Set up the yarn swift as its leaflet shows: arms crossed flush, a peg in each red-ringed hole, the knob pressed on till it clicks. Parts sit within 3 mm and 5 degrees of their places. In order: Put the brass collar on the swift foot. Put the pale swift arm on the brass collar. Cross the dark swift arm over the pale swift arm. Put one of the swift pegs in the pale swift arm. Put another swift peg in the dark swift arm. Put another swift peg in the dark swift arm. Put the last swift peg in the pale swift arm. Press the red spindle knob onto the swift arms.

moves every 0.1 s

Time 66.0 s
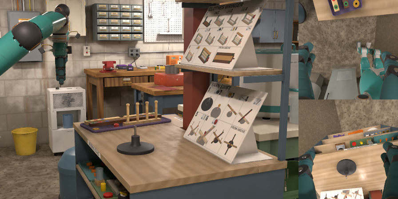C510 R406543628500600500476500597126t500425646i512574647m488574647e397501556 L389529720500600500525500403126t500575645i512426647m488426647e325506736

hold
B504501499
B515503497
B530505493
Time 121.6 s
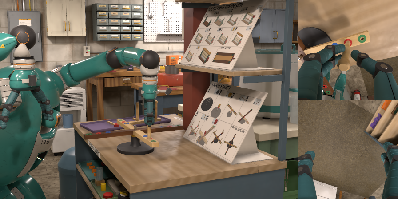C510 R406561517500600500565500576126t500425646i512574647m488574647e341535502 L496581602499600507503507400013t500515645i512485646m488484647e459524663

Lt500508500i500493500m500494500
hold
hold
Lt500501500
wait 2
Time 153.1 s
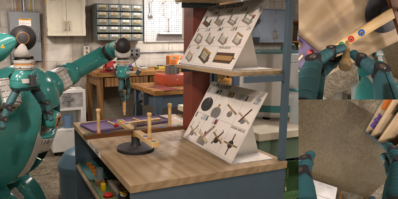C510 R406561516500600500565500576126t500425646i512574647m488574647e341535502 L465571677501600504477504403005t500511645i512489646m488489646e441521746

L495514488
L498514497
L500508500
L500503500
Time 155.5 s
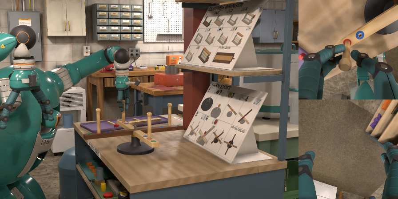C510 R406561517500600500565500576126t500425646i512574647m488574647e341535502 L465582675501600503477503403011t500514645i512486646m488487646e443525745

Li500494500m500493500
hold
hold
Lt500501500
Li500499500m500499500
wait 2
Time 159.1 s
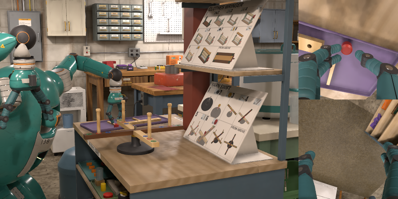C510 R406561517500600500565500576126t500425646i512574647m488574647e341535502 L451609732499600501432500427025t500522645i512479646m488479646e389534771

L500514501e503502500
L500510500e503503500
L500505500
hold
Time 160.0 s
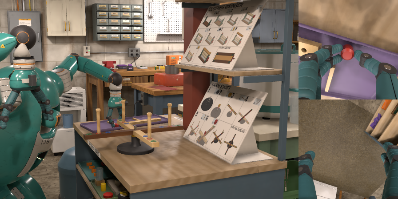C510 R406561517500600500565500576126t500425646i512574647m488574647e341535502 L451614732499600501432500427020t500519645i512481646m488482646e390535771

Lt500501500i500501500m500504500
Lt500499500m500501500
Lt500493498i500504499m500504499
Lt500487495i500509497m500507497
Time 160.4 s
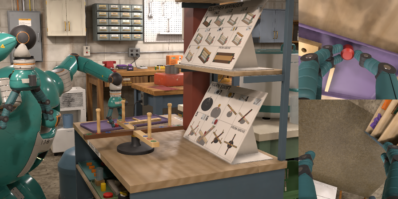C510 R406561517500600500565500576126t500425646i512574647m488574647e341535502 L451614732499600501432500427018t500518645i512482646m488483647e390535771

hold
Lt500489496i500509497m500509497
hold
Li500510497
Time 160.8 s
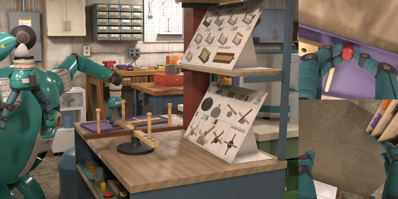C510 R406561517500600500565500576126t500425646i512574647m488574647e341535502 L451614732499600501432500427017t500517645i512482646m488483646e390535771

hold
Lt500489496
L500495500t500488496m500509497
L500486500
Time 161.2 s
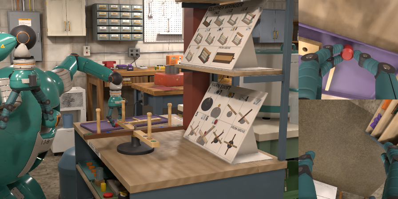C510 R406561517500600500565500576126t500425646i512574647m488574647e341535502 L451612732499600501432500427016t500517645i512483646m488484646e390535771

L502478498t500488495i500511496
L505473495t500487495m500510496
L512473487
L524475476
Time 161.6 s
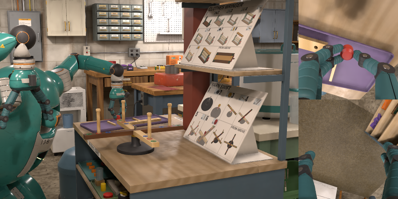C510 R406561517500600500565500576126t500425646i512574647m488574647e341535502 L455601728500600501432500427016t500517645i512483646m488484646e392534770

L533479467t500486494i500512496m500511496
L536483462
L536485461t500485494
L535486460
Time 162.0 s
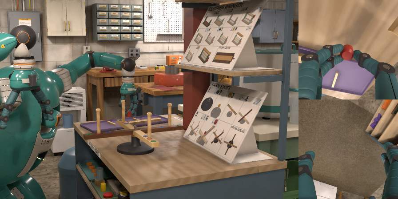C510 R406561517500600500565500576126t500425646i512574647m488574647e341535502 L470593712499600501432500427016t500517645i512483646m488484646e415531765

L532487458
L529487455e546490471
L523487452e541488469
L517486450500500499500e537489467
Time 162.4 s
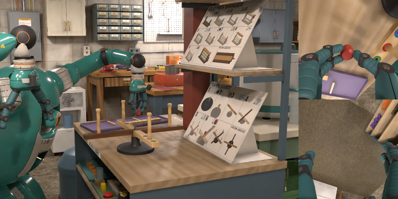C510 R406561517500600500565500576126t500425646i512574647m488574647e341535502 L482588692499600501432500427016t500517645i512483646m488484646e435527753

L510487448e533490466
L503486447
L498487447
L493488447
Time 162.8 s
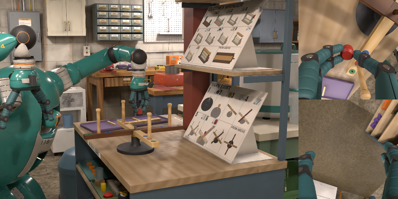C510 R406561517500600500565500576126t500425646i512574647m488574647e341535502 L483582669500600501432501427016t500517645i512483646m488484646e449523738

L490489448
L488490448e517488460
L489494451e514489461
L491502458e512495466
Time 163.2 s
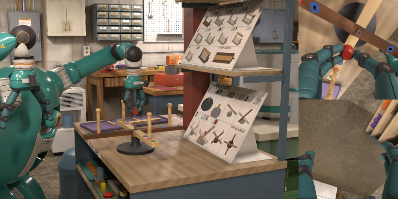C510 R406561517500600500565500576126t500425646i512574647m488574647e341535502 L478579647500600501432501427016t500517645i512483646m488484646e457519720

L494509471
L497513487
L499512498
L500506501
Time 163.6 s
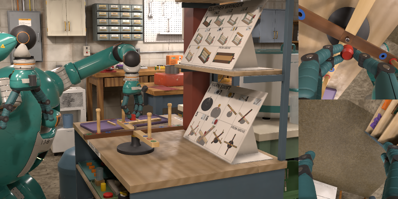C510 R406561517500600500565500576126t500425646i512574647m488574647e341535502 L477583642500600501432501427016t500517645i512483646m488484646e460520714

hold
hold
L505505496t500482492i500515494m500514495
L509509492t500475487i500522491m500520492
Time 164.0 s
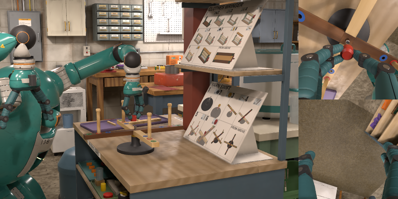C510 R406561517500600500565500576126t500425646i512574647m488574647e341535502 L479585640500600501432500427016t500516645i512483646m488484646e460521713

L508509493t500474486i500523490m500521491
L504507497t500473486m500521491
L502505499
L500503500
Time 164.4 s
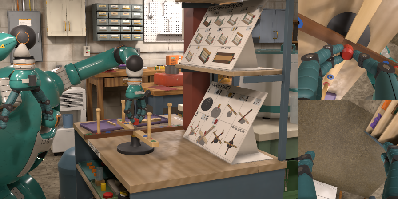C510 R406561517500600500565500576126t500425646i512574647m488574647e341535502 L480588639500600501432501427015t500516645i512483646m488484646e462523711

L500503500
L500505500
L500507500
L500508500
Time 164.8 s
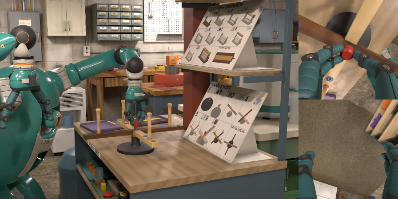C510 R406561517500600500565500576126t500425646i512574647m488574647e341535502 L480590639500600501432501427015t500516645i512483646m488484646e462523711

L500508500
L500508500
L500508500
L501508500
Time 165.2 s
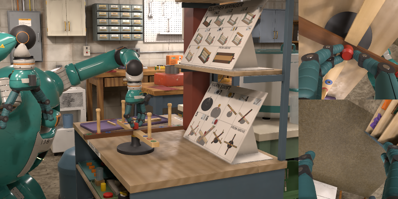C510 R406561517500600500565500576126t500425646i512574647m488574647e341535502 L480592639501600500432501427015t500516644i512483646m488484646e463525711

L501512500
L501514500
L501513500
hold
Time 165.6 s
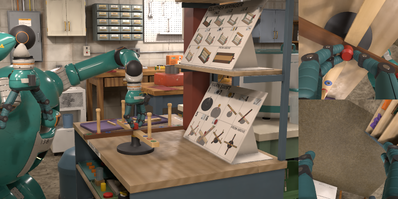C510 R406561517500600500565500576126t500425646i512574647m488574647e341535502 L480593639501600500432501427014t500515644i512484646m488484646e463525711

hold
L501508501
L501503501
L501499500
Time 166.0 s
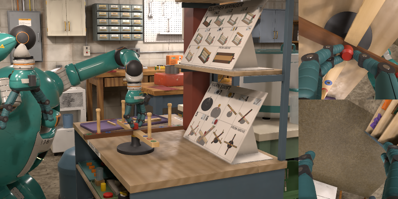C510 R406561517500600500565500576126t500425646i512574647m488574647e341535502 L480593639500600501432501427014t500516644i512484646m488484646e463525711

L501496500e498494499
L501495500e498494499
hold
hold
Lt500486494i500511496m500511496
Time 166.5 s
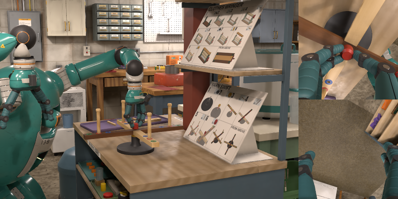C510 R406561517500600500565500576126t500425646i512574647m488574647e341535502 L480592639500600501432501427015t500516645i512484646m488484646e462524711

Lt500499500i500500501m500500501
Lt500501500i500499500m500499500
Lt500502499i500498499m500497499
Lt500503499i500497499m500497499
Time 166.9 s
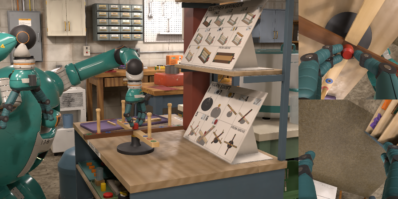C510 R406561517500600500565500576126t500425646i512574647m488574647e341535502 L480591639500600500432501427021t500520645i512482646m488481646e462524711

Li500496499m500497499
Lt500502500i500497500
Lt500502500m500498500
Lt500502501i500499501m500498501
Li500499501
hold
Lt500501500
hold
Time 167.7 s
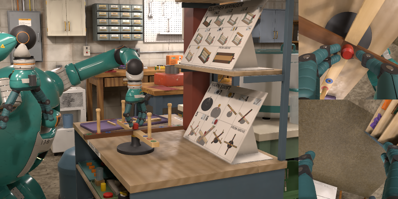C510 R406561517500600500565500576126t500425646i512574647m488574647e341535502 L480591639500600501432501427029t500524646i512477647m488477647e462524711

L500495500t500508500i500492500m500492500
L500486500t500516500i500484500m500484500
L500474500t500519500i500481500m500481500
L500463500t500513500
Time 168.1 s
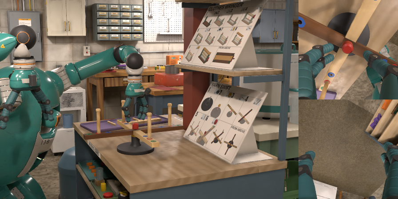C510 R406561517500600500565500576126t500425646i512574647m488574647e341535502 L480583639500600500432501427061t500540646i512462647m488461647e461522711

L500455500
L500452500
L497452499e491478493
L492452496
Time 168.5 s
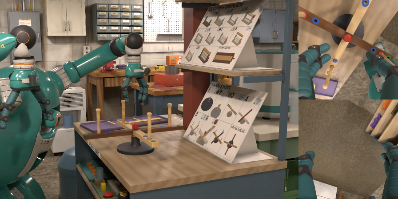C510 R406561517500600500565500576126t500425646i512574647m488574647e341535502 L479562639500600500432500427069t500544646i512457647m488457647e458514710

L482459492
L470470488
L462482486
L461492485
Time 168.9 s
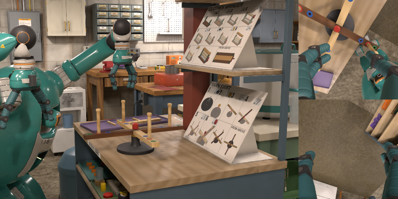C510 R406561517500600500565500576126t500425646i512574647m488574647e341535502 L466551633500600500432501427069t500544646i512457647m488457647e454506706

L467498487e494489491
L476500490
L486500494
L494500498
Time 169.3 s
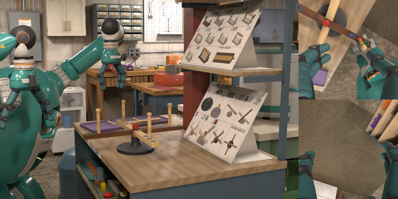C510 R406561517500600500565500576126t500425646i512574647m488574647e341535502 L457550630500600500432501427069t500544646i512457647m488457647e452503703

hold
hold
hold
hold
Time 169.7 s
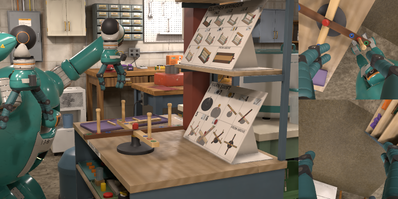C510 R406561517500600500565500576126t500425646i512574647m488574647e341535502 L457550630500600500432500427069t500544646i512457647m488457647e452503703

hold
hold
hold
hold
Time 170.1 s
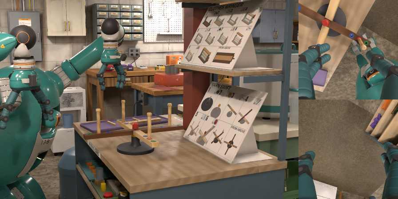C510 R406561517500600500565500576126t500425646i512574647m488574647e341535502 L457550630500600500432500427069t500544646i512457647m488457647e452503703

done
